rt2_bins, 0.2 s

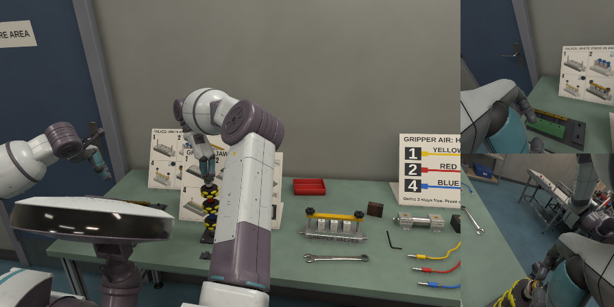R 728 13 261, 1 0 -100, -85 -53 -1, 4, tips 23 40 133, 27 74 135, 9 55 83. L 671 372 279, 24 -27 -93, -75 -66 0, 15, tips 24 -33 133, 26 -83 136, 9 -54 93. Base. Camera -213 -333 798, 88 24 -41, 23 -97 -6

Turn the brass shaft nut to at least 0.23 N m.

0 128 128 128 128 128 128 239 128 126 128 128 131 128 128 128 128 128 128 128 128 128 128 222 128 128 128 128 128 128 128 128 128 128 128 128
